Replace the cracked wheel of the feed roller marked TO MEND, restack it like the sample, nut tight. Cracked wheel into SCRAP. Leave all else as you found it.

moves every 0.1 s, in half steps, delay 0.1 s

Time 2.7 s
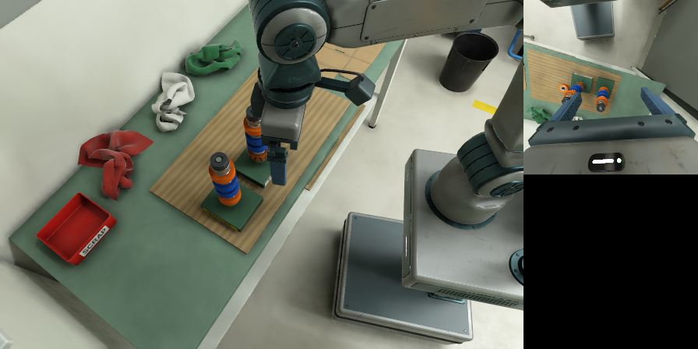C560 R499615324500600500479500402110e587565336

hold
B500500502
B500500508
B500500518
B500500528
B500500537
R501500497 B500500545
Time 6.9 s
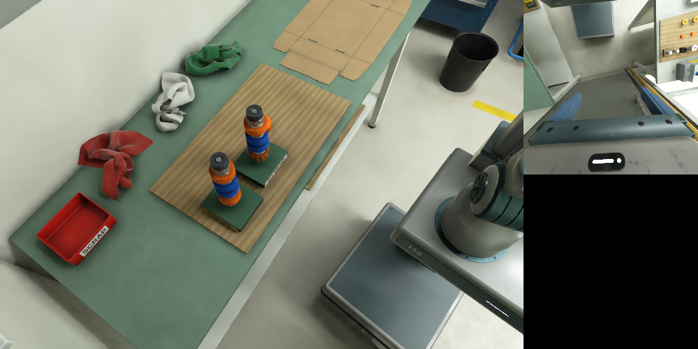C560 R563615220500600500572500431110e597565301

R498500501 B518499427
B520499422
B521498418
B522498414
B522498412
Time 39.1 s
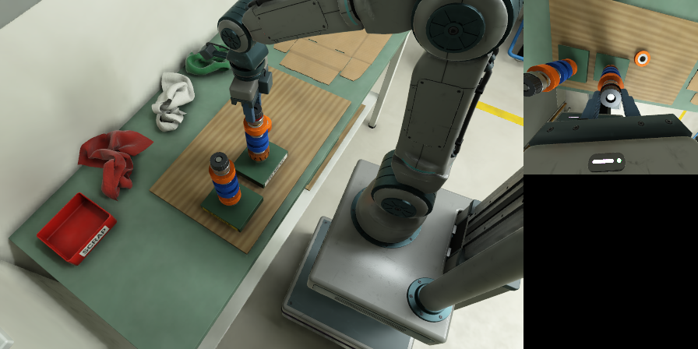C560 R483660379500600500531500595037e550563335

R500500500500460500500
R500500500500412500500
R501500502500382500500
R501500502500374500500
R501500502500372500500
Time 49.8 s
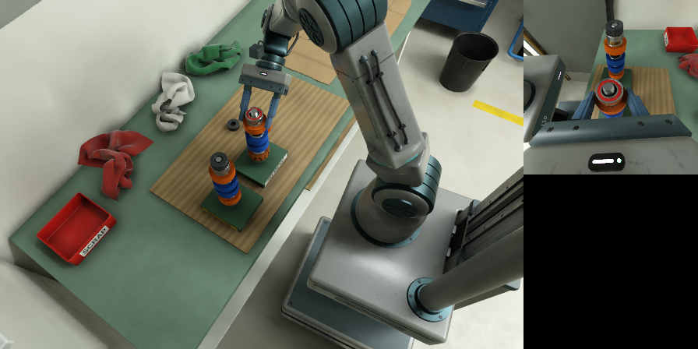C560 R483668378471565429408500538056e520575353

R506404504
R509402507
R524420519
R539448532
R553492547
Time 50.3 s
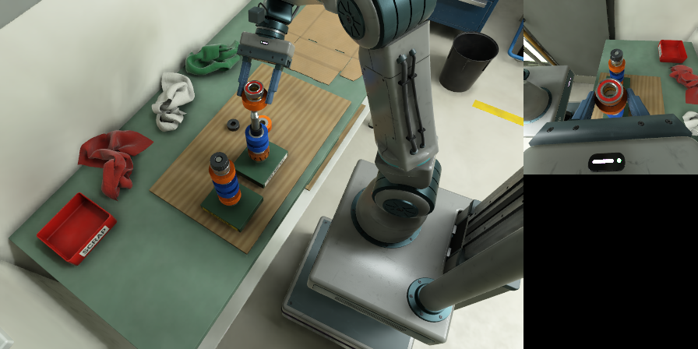C560 R485647380471565430408500538056e532569348

R556530550e476516532
R552566545
R543588536500500500500
R534602528
R528608524
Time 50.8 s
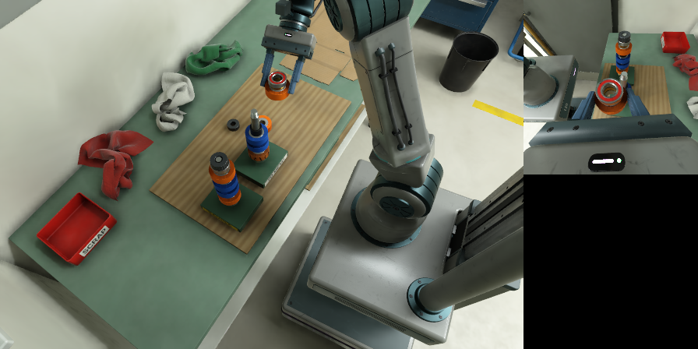C560 R498655391470564429408500538056e526573356

R523610522
R522608520
R522606520e457560563
R521606518
R516604515
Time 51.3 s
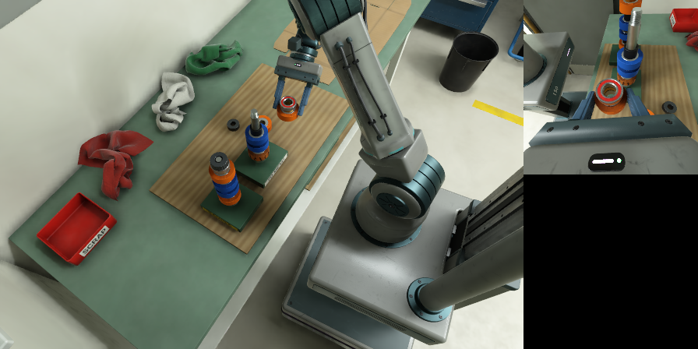C560 R505686396471564429408500538056e513589375

R513598512
R509590507
R506580504
R503560501
R501540502501502502500e487532517
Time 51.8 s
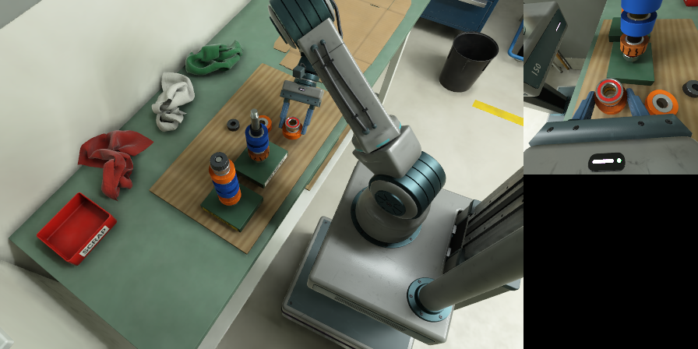C560 R507709399471564429408500538056e508603387

R501524502e489522510
R498516501500500500500e494514506
R500508500
hold
hold
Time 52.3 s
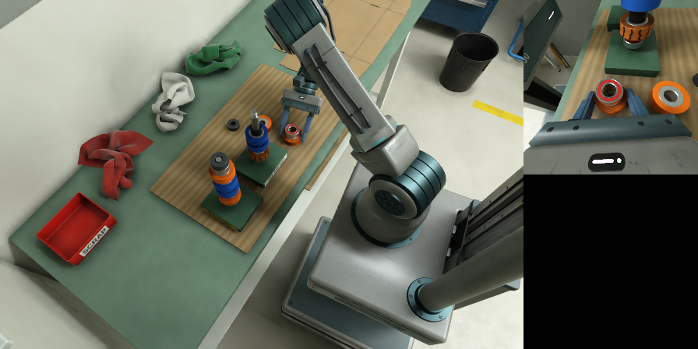C560 R507714399471564429408500538056e507606389

R500500500
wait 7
R500500500500500500521
hold
hold
hold
R500498500
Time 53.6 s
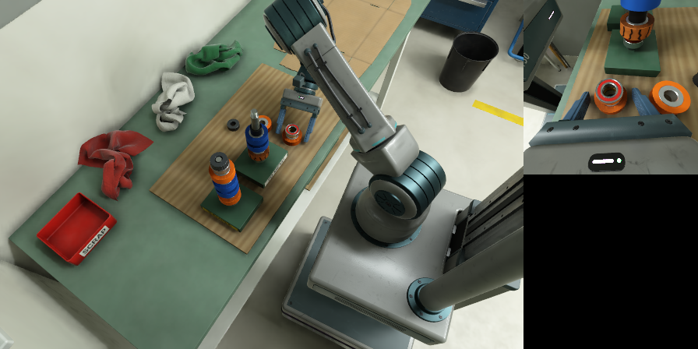C560 R507714399471564429408500538077e507606389

R503490503
R505476507
R507452514
R507432519
R502418518
R490414508
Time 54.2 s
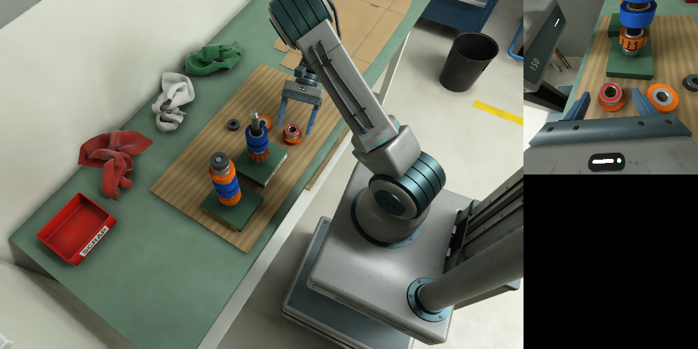C560 R509703402471565429408500539077e511599385

R469418490e509450450
R449424472e501452438
R436430459
R436432457
R441438460
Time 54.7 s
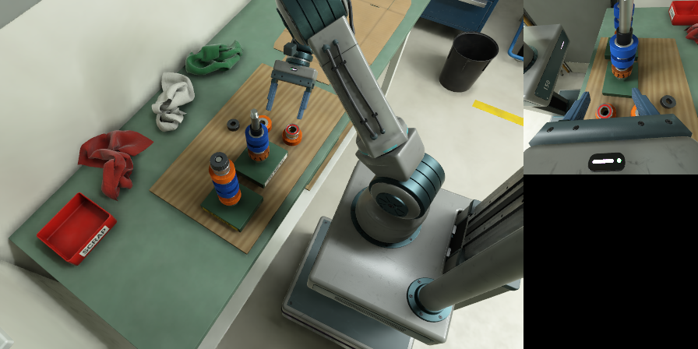C560 R498684397471565430408500538077e513586370

R449446465
R463462475
R477476485
R489490493
hold
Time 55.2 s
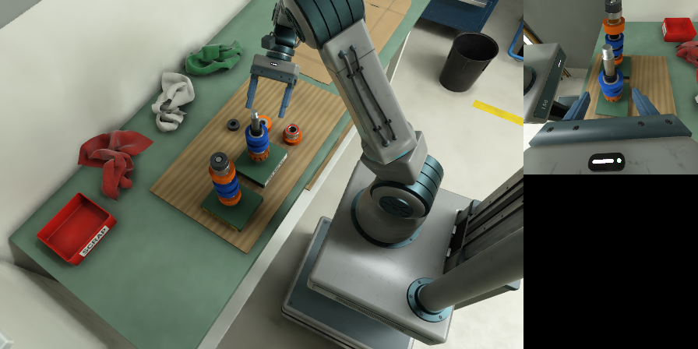C560 R488673390470564430408500539077e515581362

hold
hold
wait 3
R497504492
R495510485
R489520470
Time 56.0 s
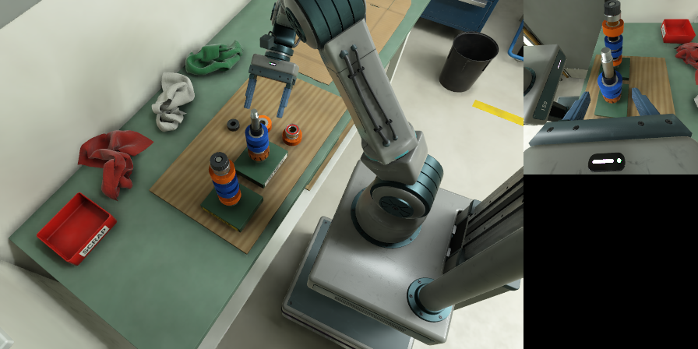C560 R487674389470564429408500539077e515581362

R484526461
R482528457
R484524461
R487518471
R492512477
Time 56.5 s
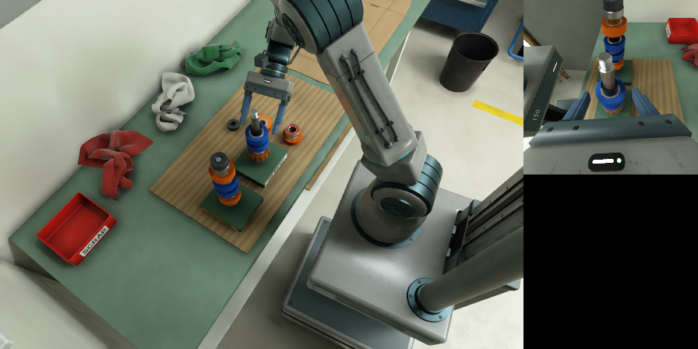C560 R484680380470564429408500539077e513581359

hold
hold
hold
R500500500500500500460
R500500500500500500460
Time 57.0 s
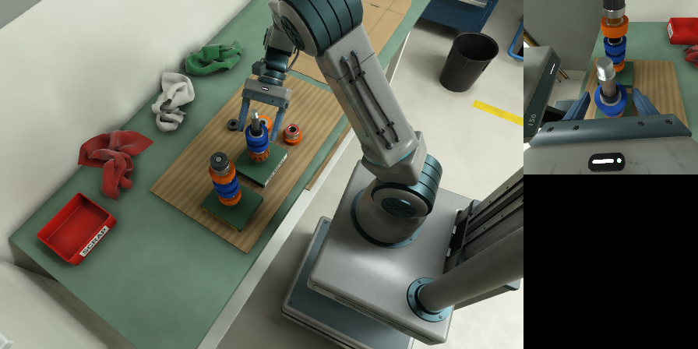C560 R483681378470564429408500539077e513580358

R500500500500500500460
R500500500500500500490
R500492500500500500490
R500480500500500500490
R500456500
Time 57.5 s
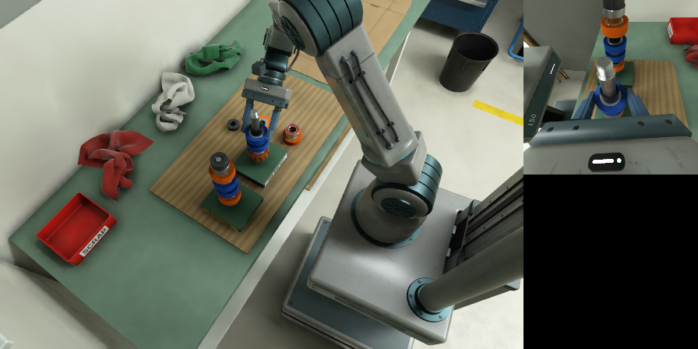C560 R483680378470564429408500539056e514580358

R500428500e534472471
R502406499e544466463
R502396499e553464464
R503398503
R507404508
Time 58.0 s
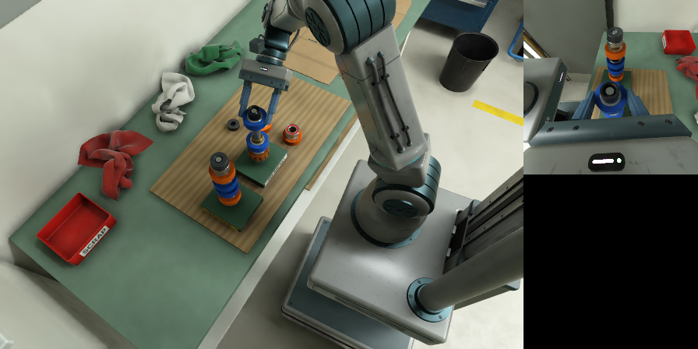C560 R483660378470565430408500539056e526571350

R518428521
R533464539
R547502559
R556532573
R562552576
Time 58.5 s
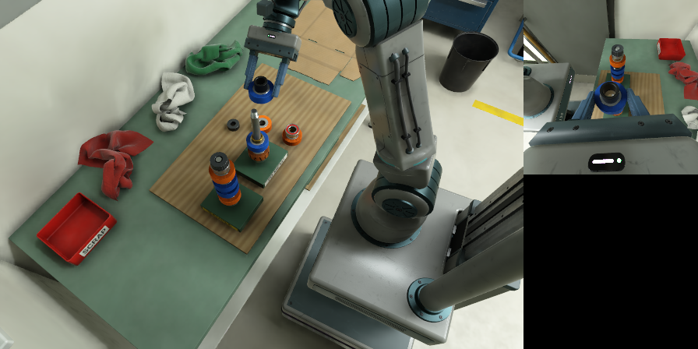C560 R489649385470564430408499539056e529571351

R561566574
R557576569
R550584563
R546592556
R540596551e472564576
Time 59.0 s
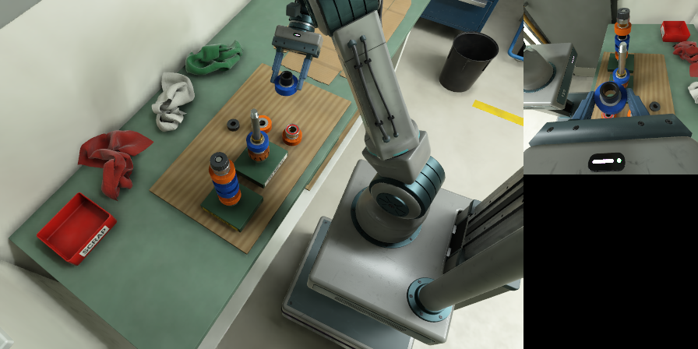C560 R505668405470564429408500539056e519584373

R539598548e476568575
R538600546e482570574
R535600543e489570570
R528600535
R520596525
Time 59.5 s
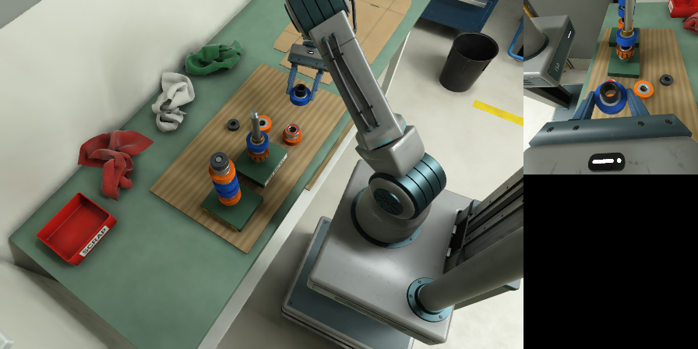C560 R514690415471564429408500538056e515598389

R512590517
R508576510
R501556504
R500536500
R500522500
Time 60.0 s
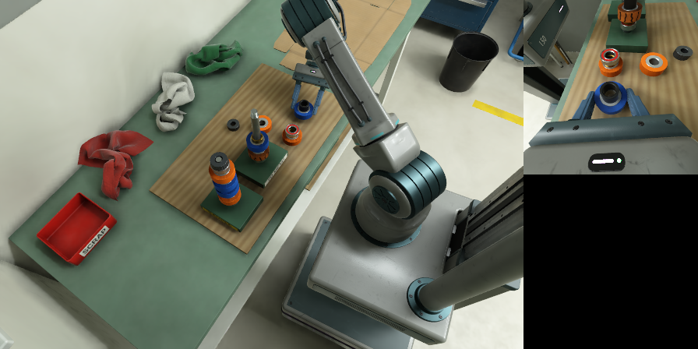C560 R517712419471564429408500538056e514614400

R500512500
hold
hold
R500500500500500500521
hold
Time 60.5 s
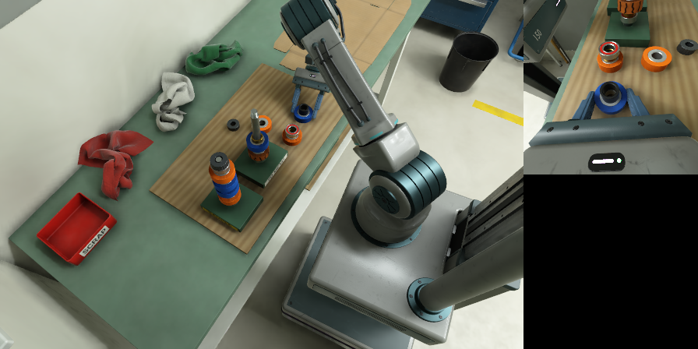C560 R517714419471564429408500538056e514615401

hold
hold
hold
R501490504
R505474507
R508448516e507476489
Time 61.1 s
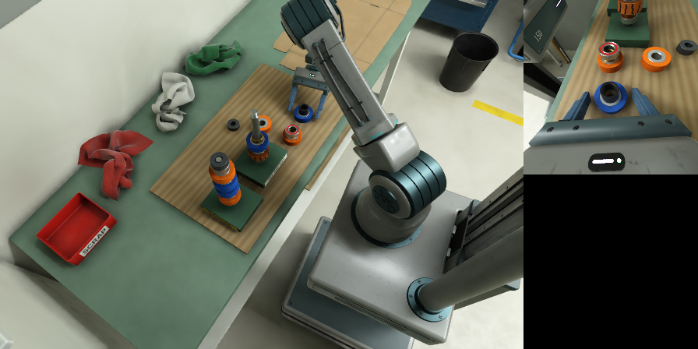C560 R517712420471564429408500538077e515613400

R509428520e509468484
R500422513
R488428496
R464442466
R445456441
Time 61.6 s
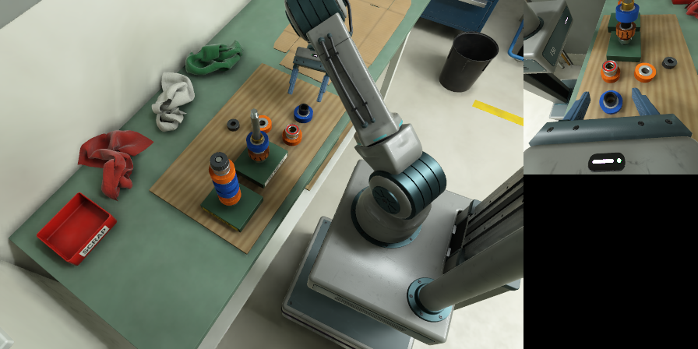C560 R515695420471565430408500538077e516603393

R432464425
R431466421e476450428
R429466422
R429466422
R435468426
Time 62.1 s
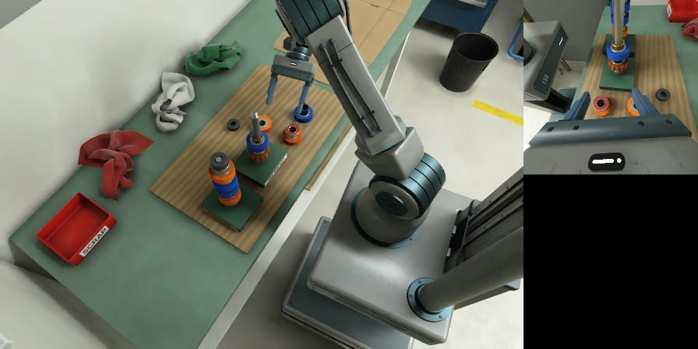C560 R497686401471565430408500538077e511590375

R442472434
R457480452
R473486472
R489492487
hold
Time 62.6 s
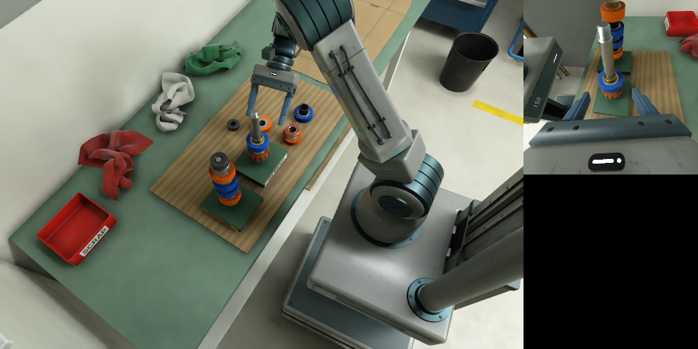C560 R488682390470564430408500539077e512584366

hold
hold
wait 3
R498506494
R493512486
R487520471
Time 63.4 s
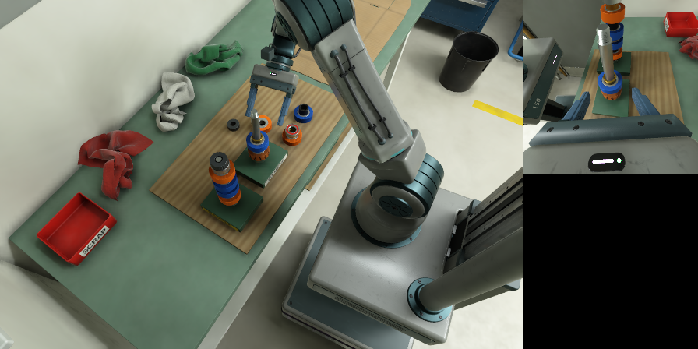C560 R488682389470564430408500539077e511585366

R484526461
R482526457e483504483
R484524461
R487518471
R492510479
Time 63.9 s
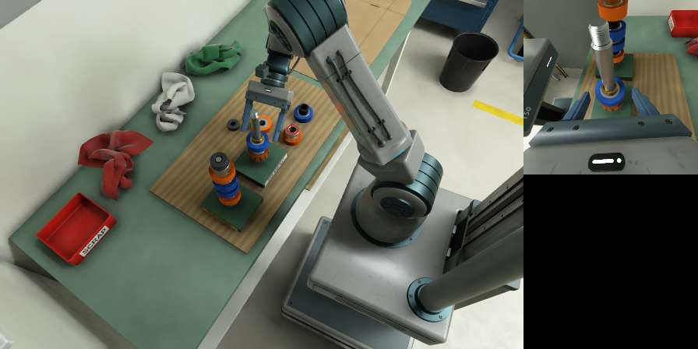C560 R484688380470564429408500539077e508585362

R496504489
hold
hold
R501500502500500500460
R501500502500500500460
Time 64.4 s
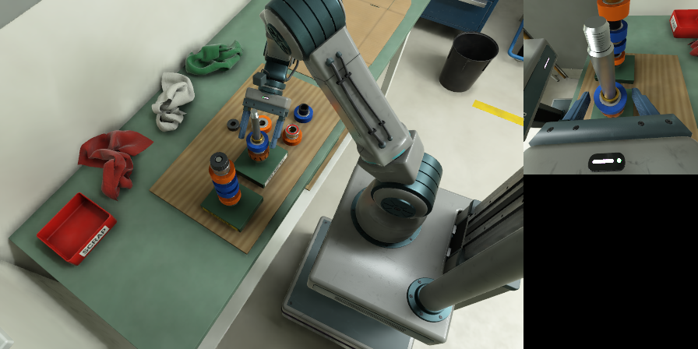C560 R483689378470564430408500539077e508585361

R500500500500500500460
R500500500500500500490
R500498500500500500490
R500488500500500500490
R500472500
R500446500
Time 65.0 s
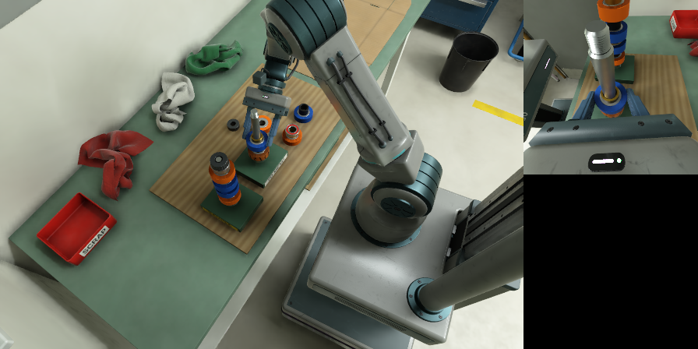C560 R483687378470565430408500539056e509584361

R500422500
R502406499
R502400499
R500396500
R498396501499498498500
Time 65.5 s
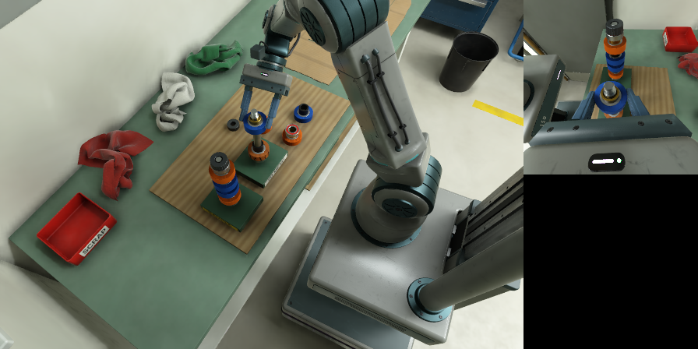C560 R483664378470565430408500539056e523573352

R493400505
R486408509
R467432520e496500495
R448460532e464516511
R431506540
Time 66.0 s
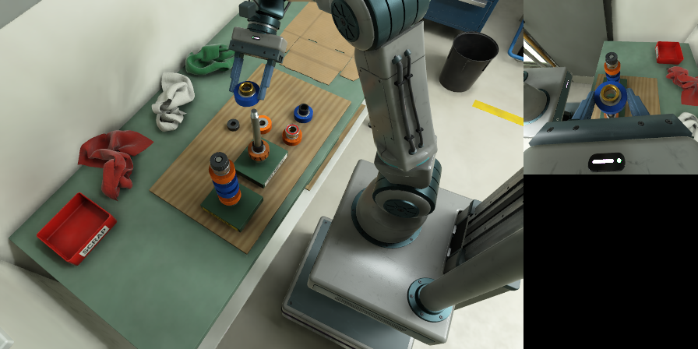C560 R478645381471565430408500538056e529570348

R430542540
R438572535
R450590531
R461604523
R469608520501502502500
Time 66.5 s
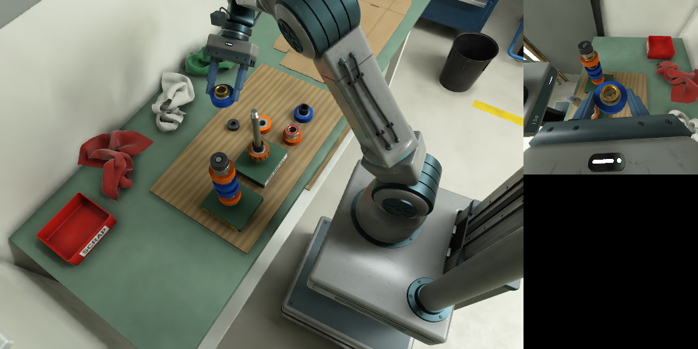C560 R462662390471564429407501538056e509583359

R472608517e445560535
R472606517
R472606517
R474604516
R479600514
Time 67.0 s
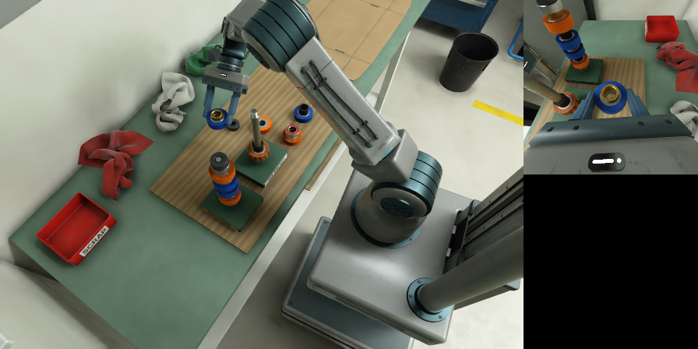C560 R455689394471564429408500538056e497599369

R484596510
R489588506e468560524
R495580504
R498560501
R500540500
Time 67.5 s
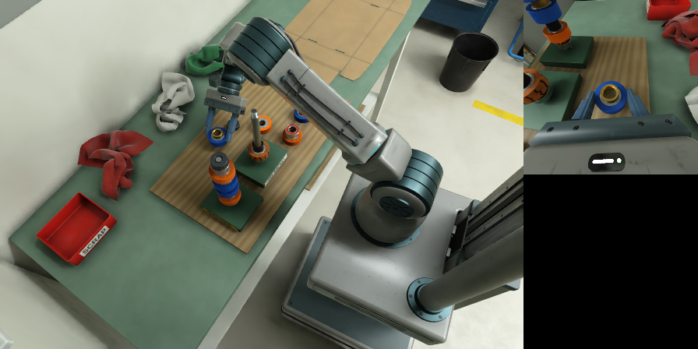C560 R453710396471564429408500538056e490611374

R500522500
R498516501
hold
R500502500
hold
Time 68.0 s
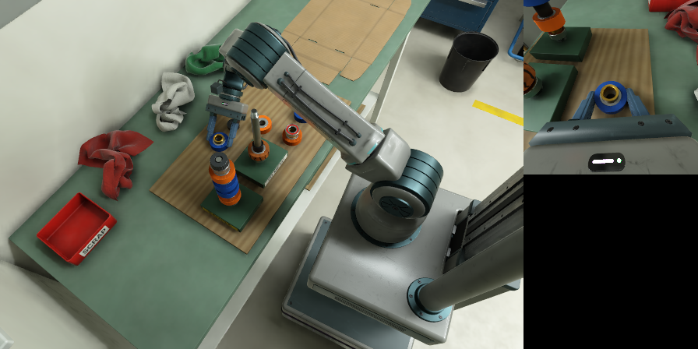C560 R453714396471565430408500538056e489615376

hold
R502502499500500500521
hold
R500500500
hold
R501494502
R502486506
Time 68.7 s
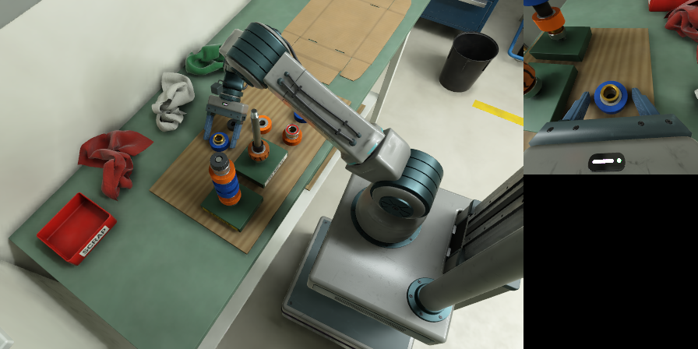C560 R453715396471565430408500538077e489615376

R507468512
R509446520
R520432520500500500496
R535430513e524456489
R555438499498500501492e526452484
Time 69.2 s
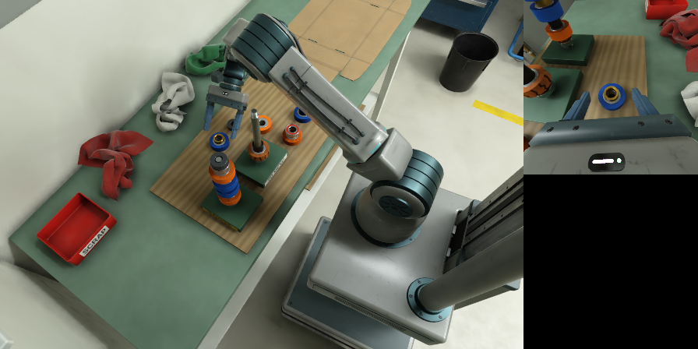C560 R456703399471565430408500538073e494607375

R575450483
R588460472500500500492
R592464467
R588468468499498498494
R581472471
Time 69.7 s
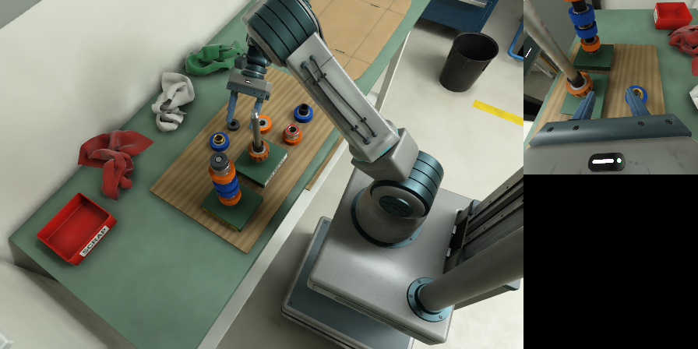C560 R475692394470565430408499539051e503593370

R565478479
R545484484e517480488
R524492491
hold
R502500499500500500497
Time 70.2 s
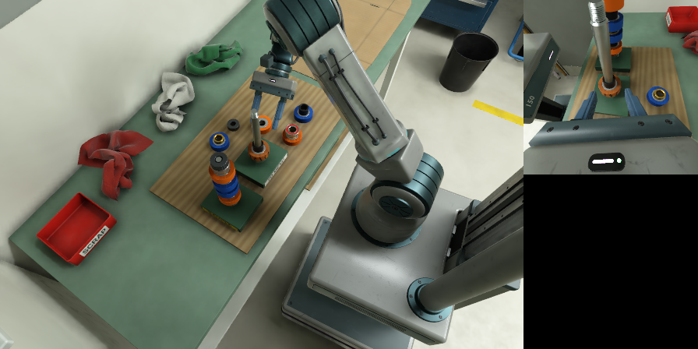C560 R488687390471564429408500538051e508588368

hold
hold
hold
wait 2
R497504492
R495510485
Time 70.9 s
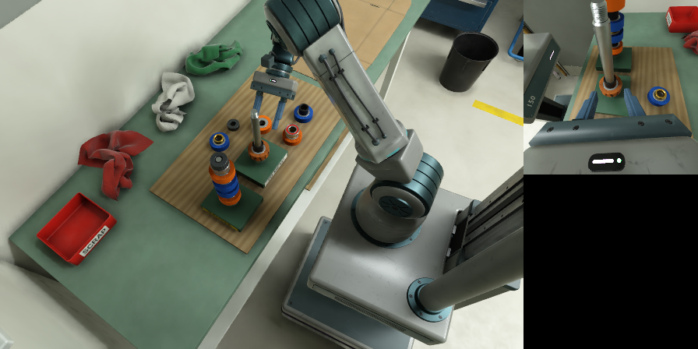C560 R488688390471564429408500538048e508588367

R487518471
R484526461
R482528457
R486524462
R487516471
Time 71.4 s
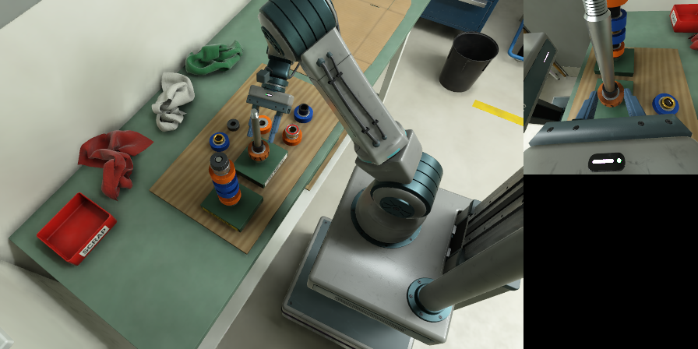C560 R484693382471564429408500538048e506589365

R491510480
R496504489
hold
hold
R501500502500500500460
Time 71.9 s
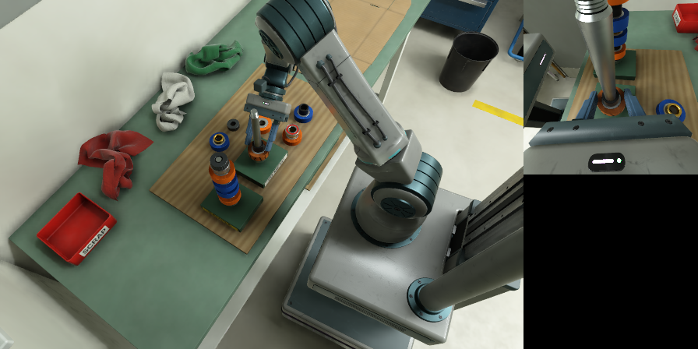C560 R483695378471564429408500538048e505588363

R500500500500500500460
R500500500500500500463
hold
R500498500
R500488500
R500472500
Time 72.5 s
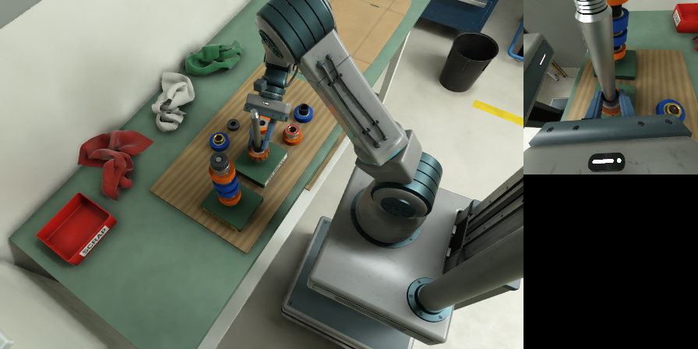C560 R483694378471564429408500539028e505588363

R500446500
R500422500
R500404500e547454460
R500398500e551454458
R500396500e554458461
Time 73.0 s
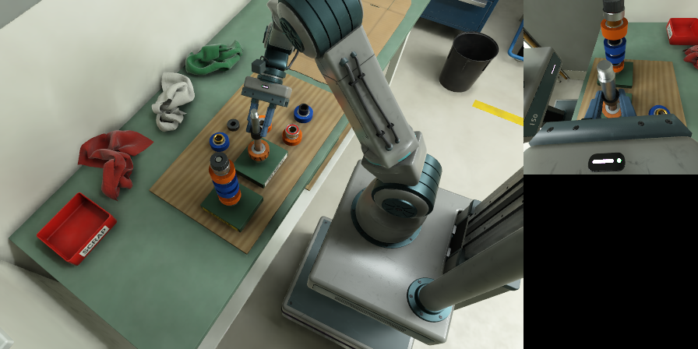C560 R483675378470565430408500539028e515578355

R502396499
R502398499
R501406504
R507432512
R515464524
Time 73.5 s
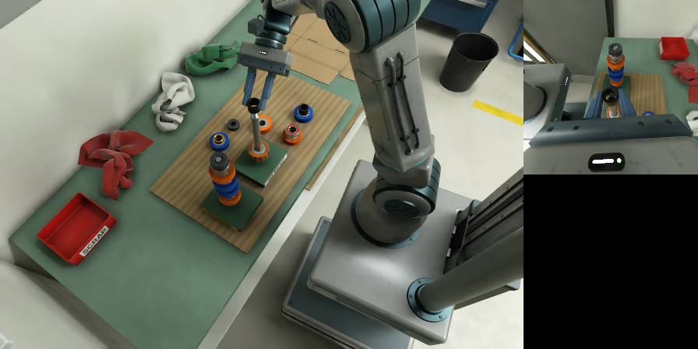C560 R483651379470564430408500539028e528570348

R526508542
R531542557
R531566567
R530578570
R523584570
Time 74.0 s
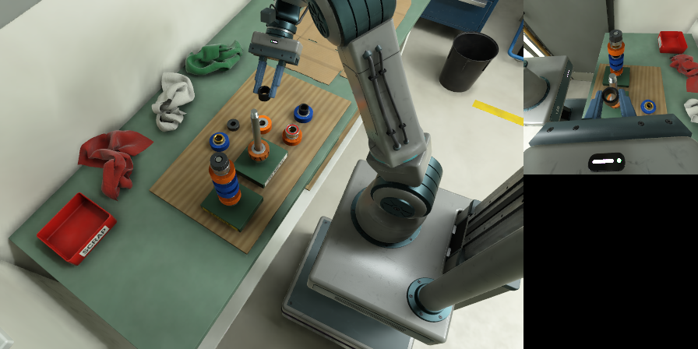C560 R490661393470564429408500539028e520577360

R515590571
R504592569e451572575
R497592567e455576574
R489592564e462578571
R486592562e471580568
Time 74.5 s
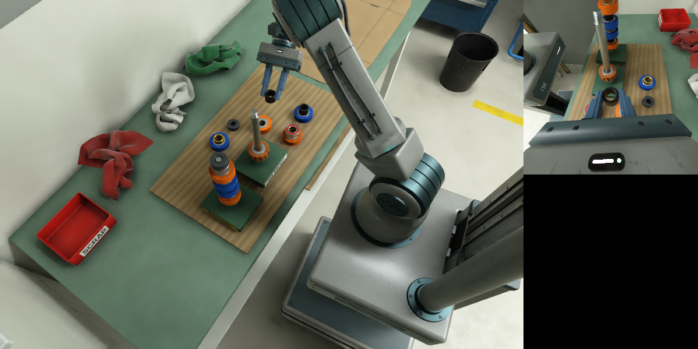C560 R492681408471564429408500538028e510591376

R484588557e478580561
R482578551
R488558536
R492538524
hold
